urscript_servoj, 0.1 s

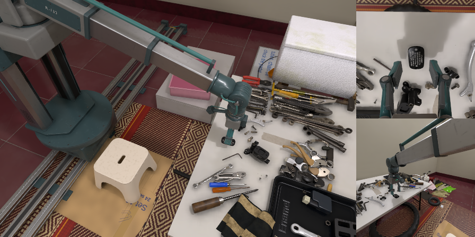R joints 0 73 202 202 0 -73 -3, 876 4 45, 0 0 -100, -6 100 0, 52. Torso joints 482. Camera 915 -614 850, -25 59 -77, 92 38 -1
servoj([-0.0056, 1.2778, 0.202, 0.202, -0.0012, -1.2777, -0.0537])
rq_move(118)
set_torso([0.482])

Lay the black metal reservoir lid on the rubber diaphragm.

servoj([-0.0072, 1.2680, 0.203, 0.203, -0.0012, -1.2680, -0.0608])
